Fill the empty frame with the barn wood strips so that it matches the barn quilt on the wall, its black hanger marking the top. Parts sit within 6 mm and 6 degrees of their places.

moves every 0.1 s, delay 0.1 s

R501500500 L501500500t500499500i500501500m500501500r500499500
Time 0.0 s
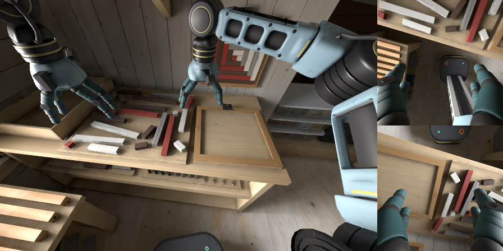C546 R511566344500600500401500485112t519434631i519566631m481566631r481434631e574525303 L433557317500600500599500514112t519566631i519434631m481434631r481566631e392516255 E491546

R506501497 Lt500496501i500506502m500506502r500494502
R513501493 Lt500486504i500522505m500522505r500478505
R524504486 Lt500498501i500504501m500504501r500496501
R535507481 Lt500489502i500518503m500518503r500482503
R544514476 Lt500502498i500495497m500495497r500505497
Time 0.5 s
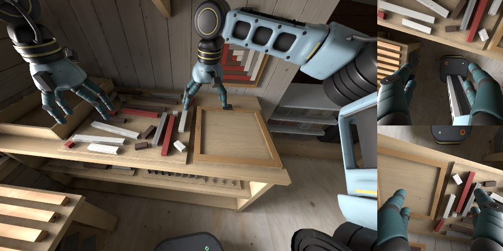C546 R517567341500600500401500485112t519434631i519566631m481566631r481434631e582526301 L433557317500600500599500514095t519558634i519446634m481446634r481554634e392516255 E491546

R550520472
R554526470e553515474 Lt500503497i500493496m500493496r500507496
R555529469499500500500 Lt500499499i500499498m500499498r500501498
R555531468 Lt500497499i500502499m500502499r500498499
R555531468 Lt500496500i500504500m500504500r500496500
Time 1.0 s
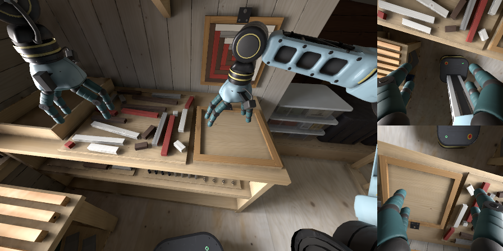C546 R538577329500600501401500486112t519434631i519566631m481566631r481434631e604533290 L432557317500600500599500514096t519556631i519444631m481444631r481556631e391516255 E491546

R556529468 Lt500496500i500504500m500504500r500496500
R557526468 Lt500495500i500504500m500504500r500496500
R558521467 Lt500495500i500504500m500504500r500496500
R559514466 Lt500495500i500504500m500504500r500496500
R556508468 Lt500495500i500504500m500504500r500495500
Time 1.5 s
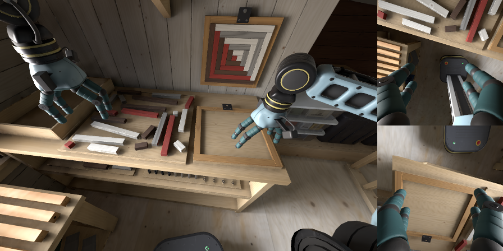C546 R560587315499600501401499485112t519434631i519566631m481566631r481434631e621546269 L432557317500600500599500514083t519549631i519450631m481450631r481550631e391516255 E491546

R550504472 Lt500494500i500506500m500506500r500494500
R540502478 Lt500488500i500511500m500512500r500488500
R531502484 Lt500488500i500511500m500511500r500488500
R520501490 Lt500488500i500511500m500511500r500489500
Lt500495500i500510500m500510500r500495500
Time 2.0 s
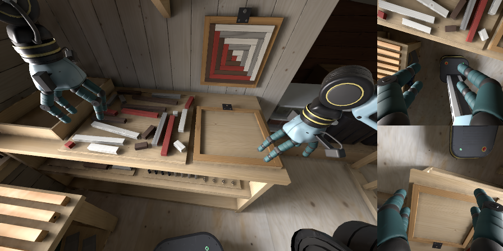C546 R576588306499600501401500485112t519434631i519566631m481566631r481434631e626555252 L432557317500600500599500514056t519534631i519462631m481462631r481537631e391516255 E491546

Lt500496500i500505500m500505500r500495500
R502501501 Lt500499500r500498500
Lt500491498i500512498m500512498r500486498
Lt500499500i500501500m500502500r500499500
Li500501500r500499500
